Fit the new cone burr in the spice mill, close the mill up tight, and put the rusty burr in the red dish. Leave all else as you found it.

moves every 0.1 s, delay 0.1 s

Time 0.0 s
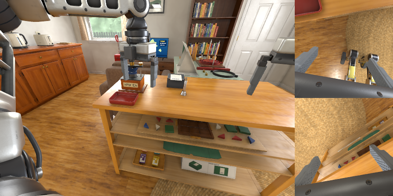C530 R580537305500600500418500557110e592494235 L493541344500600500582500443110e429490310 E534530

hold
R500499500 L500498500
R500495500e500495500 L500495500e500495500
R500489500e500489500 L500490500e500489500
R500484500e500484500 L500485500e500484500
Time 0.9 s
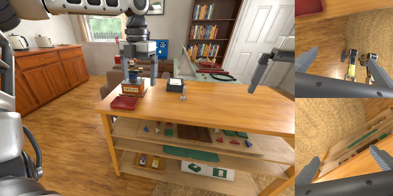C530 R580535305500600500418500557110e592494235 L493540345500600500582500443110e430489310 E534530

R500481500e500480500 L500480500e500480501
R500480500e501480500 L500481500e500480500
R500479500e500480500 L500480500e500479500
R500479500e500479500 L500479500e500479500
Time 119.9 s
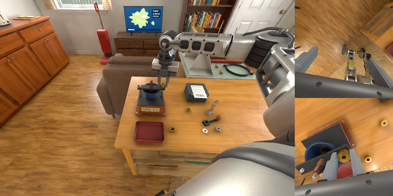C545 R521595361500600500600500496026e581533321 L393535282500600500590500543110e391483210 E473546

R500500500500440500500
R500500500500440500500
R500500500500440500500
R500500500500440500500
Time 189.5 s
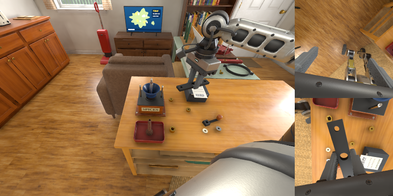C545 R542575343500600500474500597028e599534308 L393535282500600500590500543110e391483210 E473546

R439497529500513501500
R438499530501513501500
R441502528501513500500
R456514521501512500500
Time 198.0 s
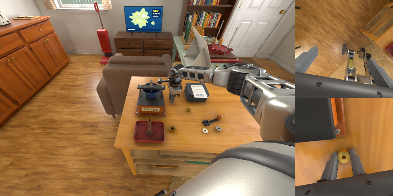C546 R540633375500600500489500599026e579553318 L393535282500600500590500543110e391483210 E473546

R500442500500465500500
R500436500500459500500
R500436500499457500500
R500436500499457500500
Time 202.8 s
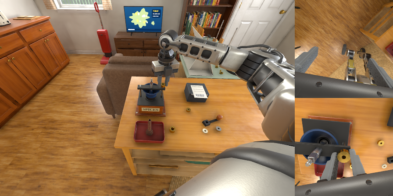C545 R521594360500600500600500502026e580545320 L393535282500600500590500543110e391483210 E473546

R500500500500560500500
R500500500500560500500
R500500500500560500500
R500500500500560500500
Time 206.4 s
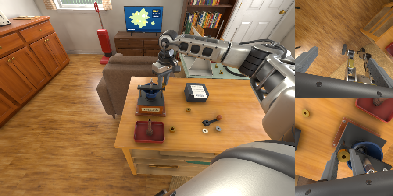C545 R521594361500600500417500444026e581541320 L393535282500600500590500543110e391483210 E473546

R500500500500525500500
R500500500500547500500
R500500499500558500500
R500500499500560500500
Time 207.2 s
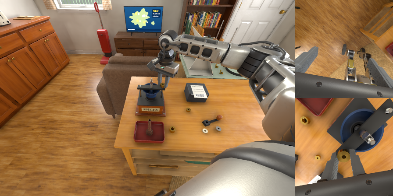C545 R521594361500600500436500577026e581542320 L393535282500600500590500543110e391483210 E473546

R499500500500560500500
R499500500500560500500
R499500500500560501500
R499500500500560501500e501498500
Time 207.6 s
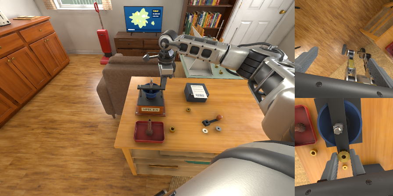C545 R521595361500600500520500598026e580543320 L393535282500600500590500543110e391483210 E473546

R499500500500560500500
R499500501500560500500
R499500501500560500500
R500500500501560500500
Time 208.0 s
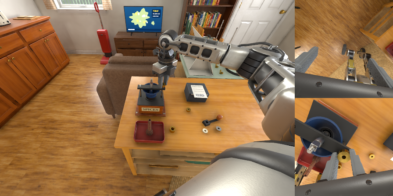C545 R521594361500600500589500545026e580543320 L393535282500600500590500543110e391483210 E473546

R500500500501560500500
R500500500500560500500
R500500500500560500500
R500500500500560500500
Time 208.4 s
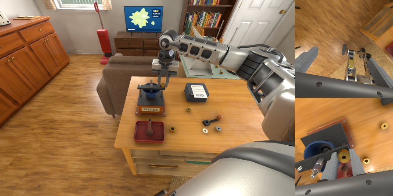C545 R521594361500600500591500459026e580544320 L393535282500600500590500543110e391483210 E473546

R500500500500560500500
R500500500500560500500
R500500500500560500500
R499500500500556500500e500500500
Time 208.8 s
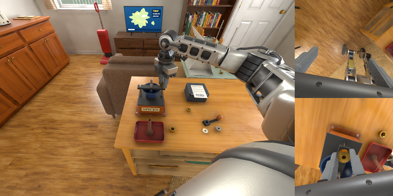C545 R521594361500600500525500403026e580546320 L393535282500600500590500543110e391483210 E473546

R499500500500535500500
R500500500500513500500
hold
hold
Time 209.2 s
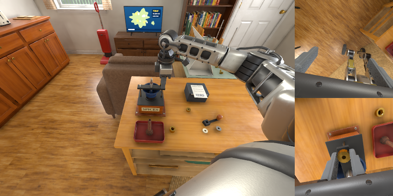C545 R521594360500600500493500400026e580545320 L393534282500600500590500543110e391483210 E473546

R499500500500500500510
R499500500500500500508
hold
hold
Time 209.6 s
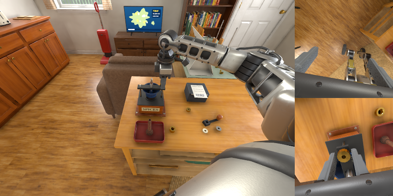C545 R521594361500600500493500400034e580545320 L393534282500600500590500543110e391483210 E473546

R501500500500496500500
R500500500500475500500
R500500500500453500500
R500500500500442500500
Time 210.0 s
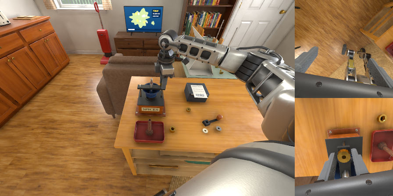C545 R521594361500600500529500404034e580545320 L393534282500600500590500543110e391483210 E473546

R500500500500440500500
R500500500500440500500
R500500500500440500500
R501500500500440500500
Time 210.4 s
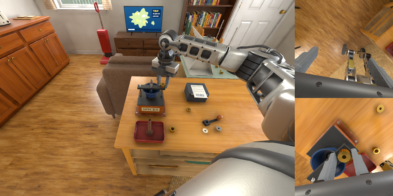C545 R521594361500600500593500463034e580544320 L393534282500600500590500543110e391483210 E473546

R501500500500440500500
R500500500500440500500
R500500500500440500500
R500500501500440500500e500494501
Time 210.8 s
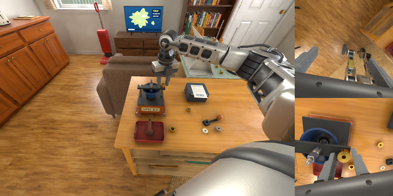C545 R521594360500600500587500549034e581544320 L393534282500600500590500543110e391483210 E473546

R500500501500440500500
R500500500500440500500
R500500499500440500500
R500500500500440500500
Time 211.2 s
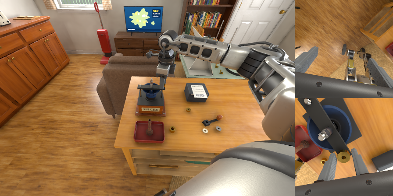C545 R521594360500600500516500599034e581542320 L393535282500600500590500543110e391483210 E473546

R500500500500440500500
R500500500500440500500
R500500500500440500500
R500500500500441500500
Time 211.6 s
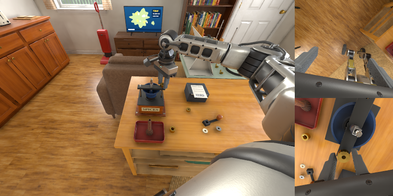C545 R521594361500600500433500574034e581542320 L393535282500600500590500543110e391483210 E473546

R500500500500441500500
R500500500500440500500
R500500500500440500500
R500500500500440500500
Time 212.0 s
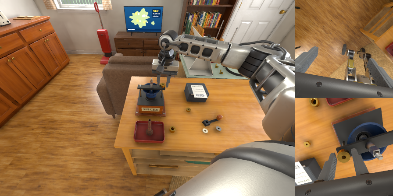C545 R521594361500600500400500494034e581541320 L393535282500600500590500543110e391483210 E473546

R500500500500444500487e501495500
R500500500500465500500
R500500500500487500500
hold
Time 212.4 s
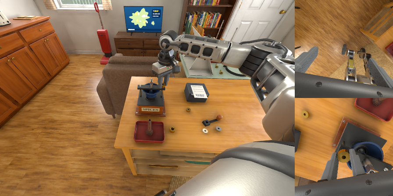C545 R521595361500600500417500444026e581540320 L393535282500600500590500543110e391483210 E473546

R500500500500504500500
R500500500500525500500
R500500500500547500500
R500500500500558500500
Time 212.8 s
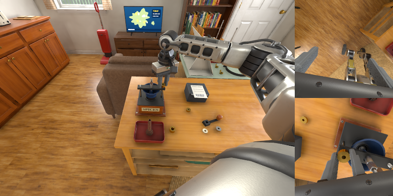C545 R521595361500600500403500476026e581541320 L393535282500600500590500543110e391483210 E473546

R500500500500560500500
R500500500500560500500
R500500500500560500500
R500500500500560500500
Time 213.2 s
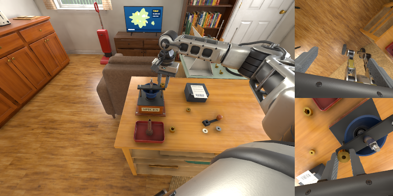C545 R521595361500600500421500561026e581542320 L393535282500600500590500543110e391483210 E473546

R500500500500560500500
R500500500500560500500
R500500500500560500500e500500500
R500500500500560500500
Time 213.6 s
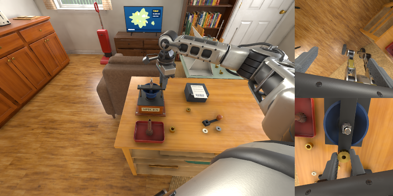C545 R521595361500600500498500600026e581543320 L393535282500600500590500543110e391483210 E473546

R500500500500560500500
R500500500500560500500
R500500500500560501500
R500500500500560500500
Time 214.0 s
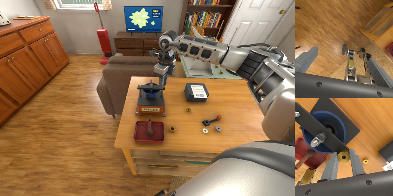C545 R521595360500600500577500564026e581544320 L393535282500600500590500543110e391483210 E473546

R500500500500560500500e500500500
R500500500500560500500
R500500500500560500500
R500500500500560500500
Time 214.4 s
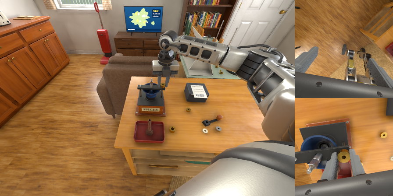C545 R521595360500600500598500480026e580544320 L393535282500600500590500543110e391483210 E473546

R500500500500560500500
R500500500500560500500
R500500500500560500500
R500500500500560500500e500500500
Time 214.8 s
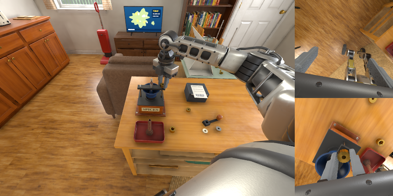C545 R521595360500600500546500411026e580546320 L393535282500600500590500543110e391483210 E473546

R500500500500556500510
R500500500500536500508
hold
R500500500500502500500
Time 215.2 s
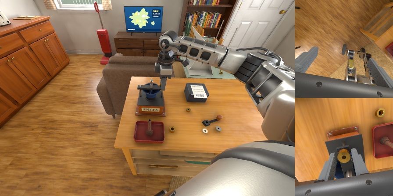C545 R521595361500600500493500400034e580546320 L393535282500600500590500543110e391483210 E473546

R500500500500496500500
R500500500500475500500
R500500500500452500500
R500500500500442500500
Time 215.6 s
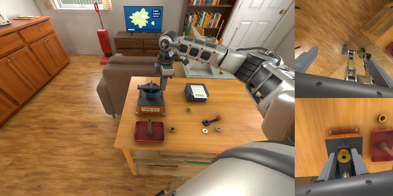C545 R521595361500600500529500404034e580546320 L393535282500600500590500543110e391483210 E473546

R500500500500440500500
R500500500500440500500
R500500500500440500500
R500500500500440500500
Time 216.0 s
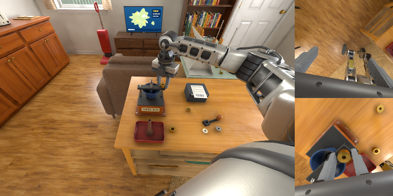C545 R521595361500600500593500463034e580545320 L393535282500600500590500543110e391483210 E473546

R500500500500440500500
R500500500500440500500
R500500500500440500500
R500500500500440500500e501493501
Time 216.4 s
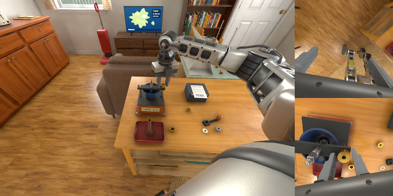C545 R521595360500600500587500549034e580544320 L393535282500600500590500543110e391483210 E473546

R500500500500440500500
R500499500500440500500
R500500500500440500500
R500500500500441500500
